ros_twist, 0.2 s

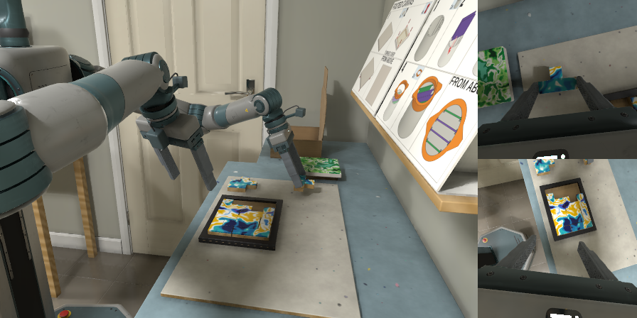R 483 -156 187, 24 35 -91, 83 -56 0, 97. L 779 144 64, 42 -11 -90, -26 -97 0, 88. Base. Camera 587 -885 492, 0 94 -34, 100 0 0

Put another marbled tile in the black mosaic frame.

right_twist: {linear: {x: 0.000, y: 0.000, z: 0.000}, angular: {x: 0.00, y: 0.00, z: 0.00}}
right_gripper: {position: 0.097}
left_twist: {linear: {x: -0.131, y: -0.066, z: 0.044}, angular: {x: 0.01, y: -0.01, z: -1.08}}
left_gripper: {position: 0.079}
cmd_vel: {linear: {x: 0.000, y: 0.000}, angular: {z: 0.00}}
